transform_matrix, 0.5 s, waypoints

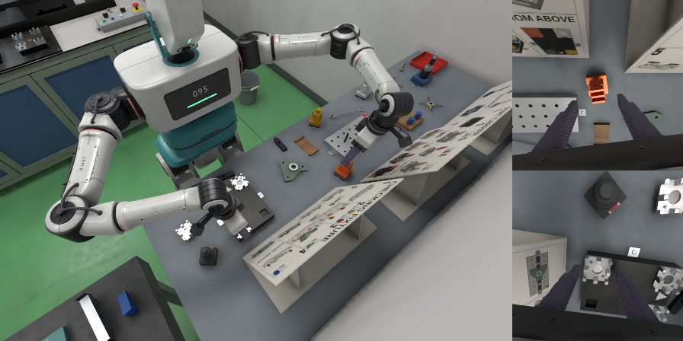R 446 -95 884, 0 17 -99, -100 0 0, 66. L 490 353 936, -17 -3 -99, 15 -99 0, 73. Base. Camera 720 -208 1630, -46 31 -83, 59 80 -2
right matrix: 0.004 -1.000 0.003 0.446 -0.985 -0.003 0.170 -0.095 -0.170 -0.004 -0.985 0.884; gripper: 0.066
left matrix: 0.973 0.153 -0.170 0.490 0.151 -0.988 -0.026 0.353 -0.172 -0.001 -0.985 0.936; gripper: 0.073
base: 0.000 0.000 0.000

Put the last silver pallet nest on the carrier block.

right matrix: 0.096 -0.995 -0.003 0.391 -0.992 -0.096 0.081 -0.168 -0.081 -0.005 -0.997 0.919; gripper: 0.073
left matrix: 0.973 0.153 -0.170 0.490 0.151 -0.988 -0.025 0.353 -0.172 -0.001 -0.985 0.936
